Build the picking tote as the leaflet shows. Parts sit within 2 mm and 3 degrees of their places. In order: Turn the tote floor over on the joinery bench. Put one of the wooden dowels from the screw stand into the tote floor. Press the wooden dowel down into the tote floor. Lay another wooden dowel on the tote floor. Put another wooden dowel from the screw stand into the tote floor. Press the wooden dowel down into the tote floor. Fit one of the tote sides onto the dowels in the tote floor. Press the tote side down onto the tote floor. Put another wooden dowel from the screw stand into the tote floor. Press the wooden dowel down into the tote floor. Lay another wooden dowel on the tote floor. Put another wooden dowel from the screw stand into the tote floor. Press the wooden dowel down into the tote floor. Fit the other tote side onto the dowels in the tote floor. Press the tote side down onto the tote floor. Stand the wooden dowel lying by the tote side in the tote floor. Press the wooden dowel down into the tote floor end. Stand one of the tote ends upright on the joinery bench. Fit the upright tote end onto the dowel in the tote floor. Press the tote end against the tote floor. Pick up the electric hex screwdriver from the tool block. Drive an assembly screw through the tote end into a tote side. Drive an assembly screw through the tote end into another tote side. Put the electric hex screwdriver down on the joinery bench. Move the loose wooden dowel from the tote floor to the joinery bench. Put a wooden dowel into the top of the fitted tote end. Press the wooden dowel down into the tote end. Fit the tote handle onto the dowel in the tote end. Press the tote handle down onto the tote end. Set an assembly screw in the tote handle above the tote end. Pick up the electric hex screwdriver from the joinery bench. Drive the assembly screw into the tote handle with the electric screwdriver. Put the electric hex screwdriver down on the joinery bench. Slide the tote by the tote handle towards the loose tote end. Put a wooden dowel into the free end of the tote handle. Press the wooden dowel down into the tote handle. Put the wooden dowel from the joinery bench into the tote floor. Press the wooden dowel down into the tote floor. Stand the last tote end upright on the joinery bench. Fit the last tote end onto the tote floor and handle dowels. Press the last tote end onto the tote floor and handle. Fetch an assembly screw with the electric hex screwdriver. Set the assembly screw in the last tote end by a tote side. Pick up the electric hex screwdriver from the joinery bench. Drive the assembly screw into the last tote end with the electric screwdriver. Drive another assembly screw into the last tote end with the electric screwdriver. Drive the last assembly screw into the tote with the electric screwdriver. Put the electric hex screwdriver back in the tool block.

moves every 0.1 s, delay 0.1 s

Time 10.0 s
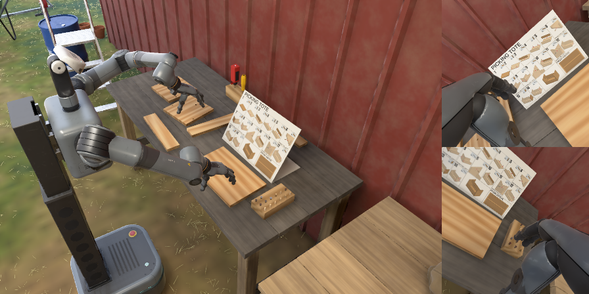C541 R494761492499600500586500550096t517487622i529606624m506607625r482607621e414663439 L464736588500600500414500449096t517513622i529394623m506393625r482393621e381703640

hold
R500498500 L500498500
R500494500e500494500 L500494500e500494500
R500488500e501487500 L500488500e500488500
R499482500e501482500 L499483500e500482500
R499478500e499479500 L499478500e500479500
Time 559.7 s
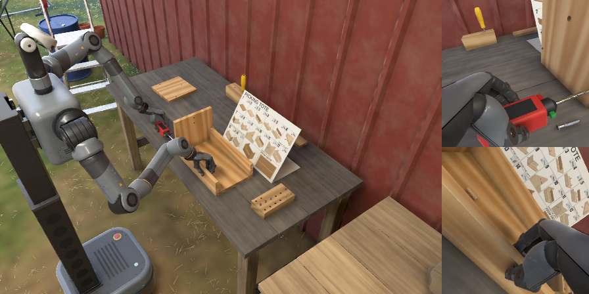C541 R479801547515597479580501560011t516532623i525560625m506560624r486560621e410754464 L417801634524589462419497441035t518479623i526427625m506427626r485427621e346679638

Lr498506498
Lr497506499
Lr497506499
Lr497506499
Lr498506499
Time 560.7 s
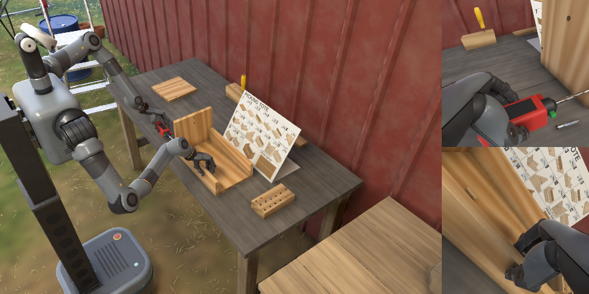C541 R479801547515597479580501560011t516532623i525560625m506560624r486560621e410754464 L417801633524589462419497442035t518478623i526427625m506428626r485428621e347679637

Lr498506499
Lr498506499
Lt506450475r498506498
Lr498506498
Lr498506498
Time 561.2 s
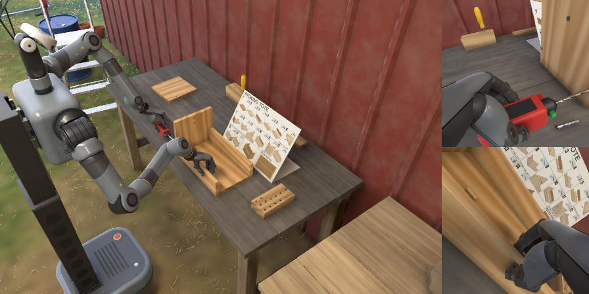C541 R479801547515597479580501560011t516532623i525560625m506560624r486560621e410754464 L417801633524589462419497442035t518478623i526427625m506427626r485428621e347679637

Lr498506499
Lr498506499
Lr498506499
Lt505450476m500522491r498506498
Lr498506498
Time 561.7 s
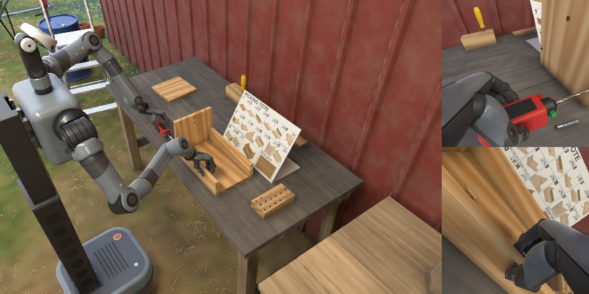C541 R479801547515597479580501560011t516532623i525560625m506560624r486560621e410754464 L417801633524589462419497442035t518478623i526427625m506427626r485428621e347679637

Lr498506498
Lr498506499
Lr497506499
Lr498506499
Lr498506498
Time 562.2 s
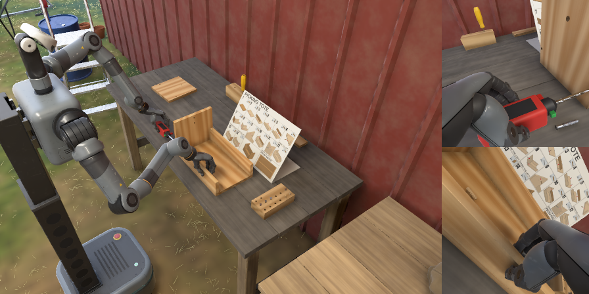C541 R479801547515597479580501560011t516532623i525560625m506560624r486560621e410754464 L417801633524589462419497442035t518478623i526427625m506427626r485428621e347679637

Lr498506498
Lr498506498
Lr498506499
Lr497506499
Lr497506499
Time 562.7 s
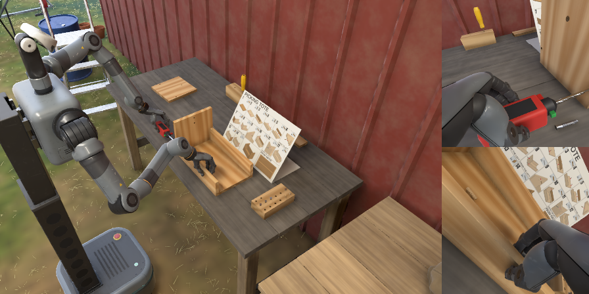C541 R479801547515597479580501560011t516532623i525560625m506560624r486560621e410754464 L417801633524589462419497442035t518478623i526427625m506427626r485428621e347679637

Lr498506499
Lr498506498
Lr498506498
Lt504450476r498506498
Lr498506499
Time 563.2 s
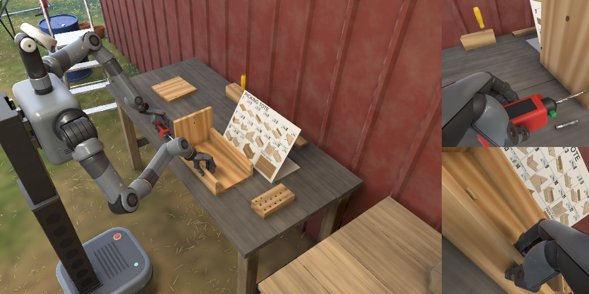C541 R479801547515597479580501560011t516532623i525560625m506560624r486560621e410754464 L417801633524589462419497442035t518478623i526427625m506428626r485428621e347679637

Lr497506499
Lr498506499
Lr498506498
Lr498506498
Lr498506498
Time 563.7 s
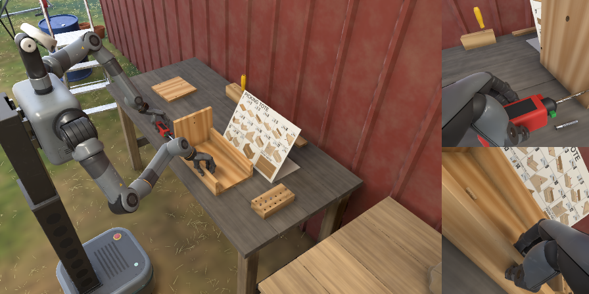C541 R479801547515597479580501560011t516532623i525560625m506560624r486560621e410754464 L417801633524589462419497442035t518478623i526427625m506427626r485428621e347679637

Lr497506499
Lr497506499
Lr497506499
Lr498506499
Lr498506498
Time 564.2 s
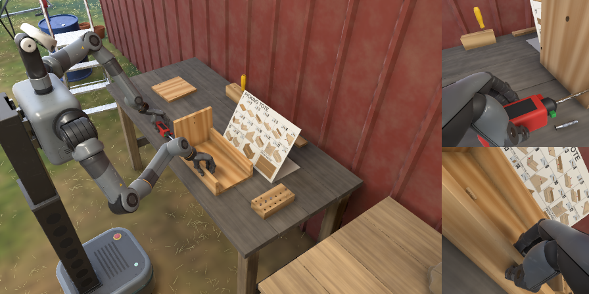C541 R479801547515597479580501560011t516532623i525560625m506560624r486560621e410754464 L417801633524589462419497442035t518478623i526427625m506427626r485427621e347679637

Lr498506498
Rt511548470i497469483r500492497 Lr498506498
Lr497506499
Lr497506499
Lr497506499
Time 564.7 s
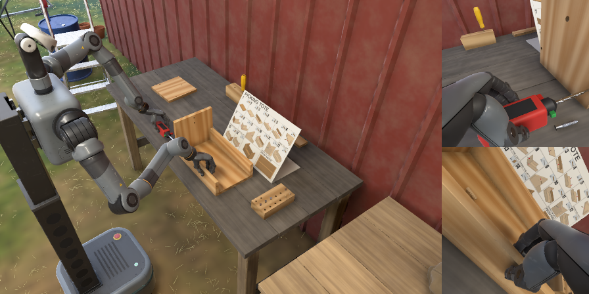C541 R479801547515597479580501560011t517532623i525560625m506560624r486560621e410754464 L417801633524589462419497442035t518478623i526427625m506427626r485428621e347679637

Lr498506499
Lr498506498
Lt504451477r498506498
Lr498506498
Lr497506499
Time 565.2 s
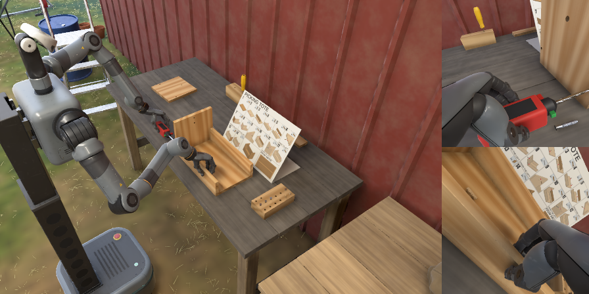C541 R479801547515597479580501560011t517532623i525560625m506560624r486560621e410754464 L417801633524589462419497442035t518478623i526427625m506427626r485428621e347679637

Lr497506499
Lr497506499
Lr498506499
Lt503451477r498506499
L502499497r498506498
Lr498507498
Lr498506498
L502498496m500522490r498506499
Lr498506499
Lr498506499
L503499496r498506498
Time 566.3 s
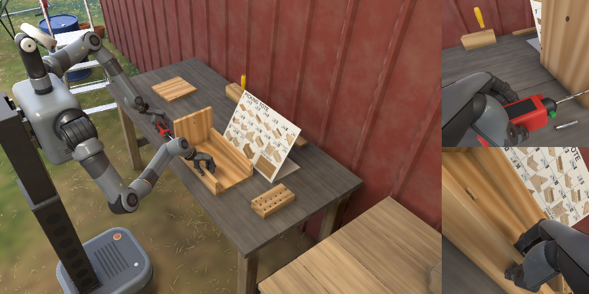C541 R479801547515597479580501560011t517532623i525560625m506560624r486560621e410754464 L417801633524589462419497441035t517478623i526427625m506427626r485427621e347679637

Lr498507498
L503499495r498506498
Lr497506499
Lr497506499
Lr497506499
Lr498506498
L503498495r498507498
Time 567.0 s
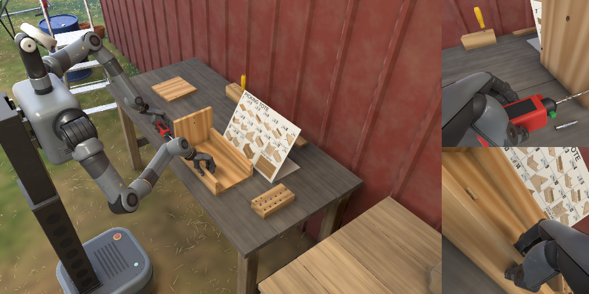C541 R479801547515597479580501560011t517532623i525560625m506560624r486560621e410754464 L418802633524589462419497441035t517478623i526427625m506427626r485427621e347679637

Lr498506498
Lr497506499
Lr497506499
Lr497506499
Lm500523490r497506499
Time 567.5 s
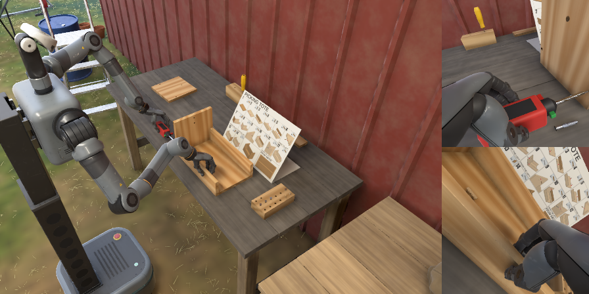C541 R479801547515597479580501560011t517532623i525560625m506560624r486560621e410754464 L418801633524589462419497441035t517478623i526427625m506427626r485427621e347679637

Lr497506499
Lr497506499
Lr498506498
Lr498507498
Lr498506498
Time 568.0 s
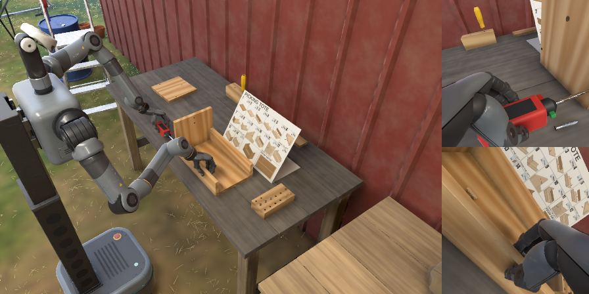C541 R479801547515597479580501560011t517532623i525560625m506560624r486560621e410754464 L418801633524589462419497441035t517478623i526427625m506427626r485427621e348679637

Lr497506499
Lr497506499
Lt505451477r497506499
Lr497506499
Lr497506499
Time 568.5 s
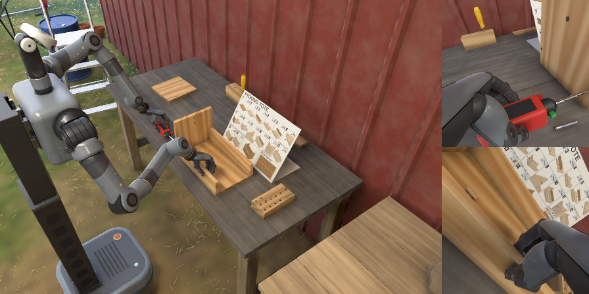C541 R479801547515597479580501560011t517532623i525560625m506560624r486560621e410754464 L418801633524589462419497441035t517478623i526427625m506427626r485427621e348679637

Lr497506499
Lr498506498
Lr498506498
Lr498506499
Lr497506499
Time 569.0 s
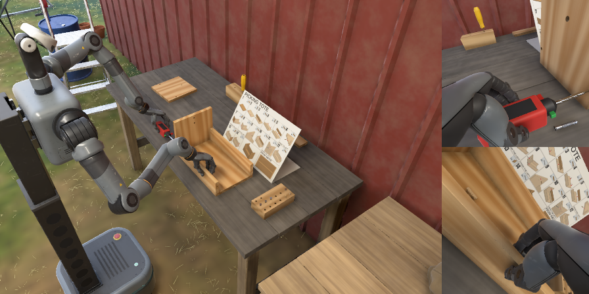C541 R479801547515597479580501560011t517532623i525560625m506560624r486560621e410754464 L418801633524589462419497441035t517478623i526427625m506427626r485427621e348679637

Lr497506499
Lr498506499
Lr497506499
Lr498506498
Lr498507498
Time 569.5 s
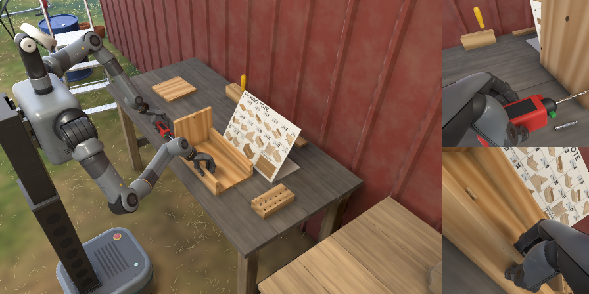C541 R479801547515597479580501560011t517532623i525560625m506560624r486560621e410754464 L418801632524589462419497441035t517478623i526427625m506427626r485427621e348679637

Lr498506498
Lr497506499
Lr497506499
Lr497506499
Lr497506499
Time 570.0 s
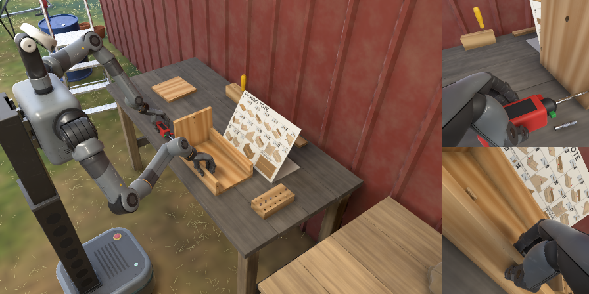C541 R479801547515597479580501560011t517532623i525560625m506560624r486560621e410754464 L418801632524589462419497441035t517478623i526427625m506427626r485427621e348679637

Lr497506499
Lr498506499
Lr498506498
Lr498506498
Lr498506498
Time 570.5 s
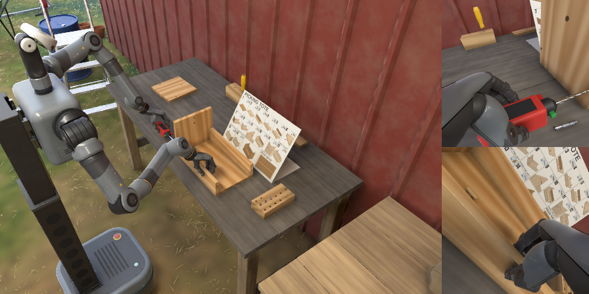C541 R479801547515597479580501560011t517532623i525560625m506560624r486560621e410754464 L418801632524589462419496441035t517478623i526427625m506427626r485427621e348679637

Lr497506499
L503499496r497506499
Rt509548471i497469484r500492497 L503499495r497506499
Lr497506499
Lr497506499
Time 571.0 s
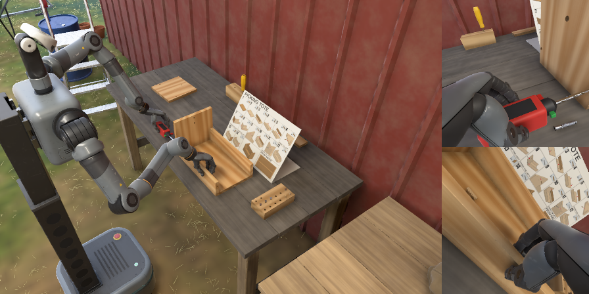C541 R479801547515597479580501560011t517532623i525560625m506560624r486560621e410754464 L418801632524589462419496441035t517478623i526427625m506427626r485427621e348679637

Lr497506499
L504498495r498506498
Lr498506498
Lr498506499
Lr497506499
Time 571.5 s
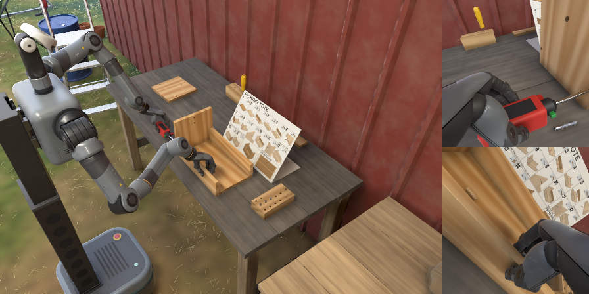C541 R479801547515597479580501559011t516532623i525560625m506560624r486560621e410754464 L418801632524589462419496441035t517478623i526427625m506427626r485427621e348679637

L503499495r497506499
Lr497506499
Lr497506499
Lr498506498
Lt504451478r498507498
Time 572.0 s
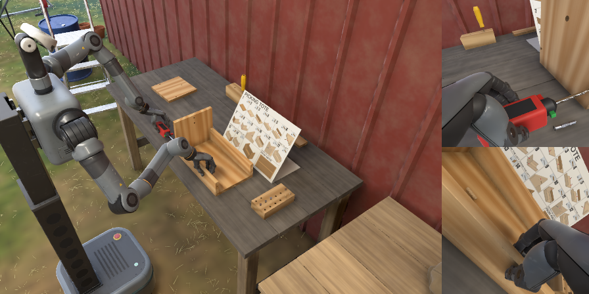C541 R479801547515597479580501559011t516532623i525560625m506560624r486560621e410754464 L418801632523589462419496441035t517478623i526427625m506427626r485427621e348679637

Lr498506498
Lr497506499
Lr497506499
Lr497506499
Lm500523489r498506499
Lr498506498
Lr498506498
Lr498506498
L502499497r497506499
L500499499r497506499
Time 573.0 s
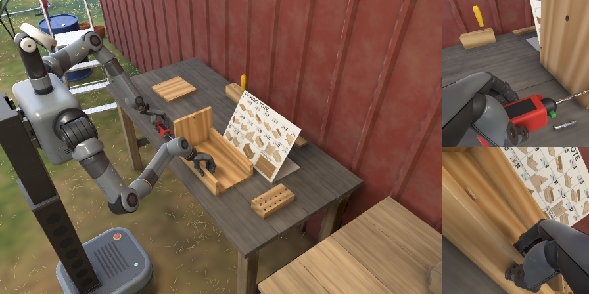C541 R479801547515597479580501559011t516532623i525560625m506560624r486560621e410754464 L418801632523589461419496441035t518478623i526427625m506427626r485427621e348679637

L499499501r497506499
L498499502r497506499
L498499503501500498500r498506499
L499499503500500500500r498506499
L500498503500500499500r498506498
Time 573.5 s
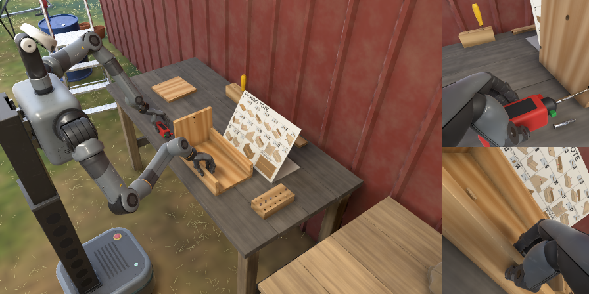C541 R479801548514597479580501560011t517532623i525560625m506560624r486560621e410754464 L417801633521589460419493442035t519478623i526426625m506428626r485428621e347679637

R499500502 L500498503500500499500r498506498
L500499503499500501500r498506498
R499500502 L500499503499499501500r498505499
L500499503499499501500r497505499
R499500501 L500499503499500501500r497505499
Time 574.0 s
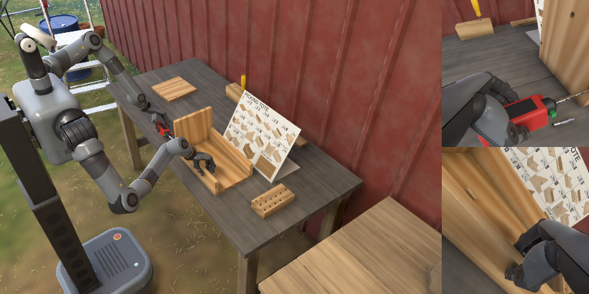C541 R478801548514597479580501560011t517532623i525560625m506560624r486560621e410754464 L417801633516588455420485442035t519478623i526427625m506428626r485428621e348678637

L499500504500500500500r497506499
L498500504r497505499
L497499505t502451477r498506499e498499501
L496499506r498506499e499500501
L496499506r498506499
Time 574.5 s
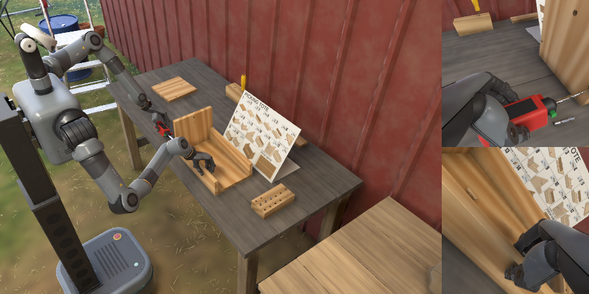C541 R478801548514597480580501560011t517532623i525560625m506560624r486559621e410755464 L417801634514587453420482443035t519479623i526427625m506428626r485428621e349678636

L495499506r498506499
L494500506r498506499
L495500505t504449476r498505499
Lt508447476i498530488m500521491r497506499
R501500498 L500499499499500500500t510447475r497506499
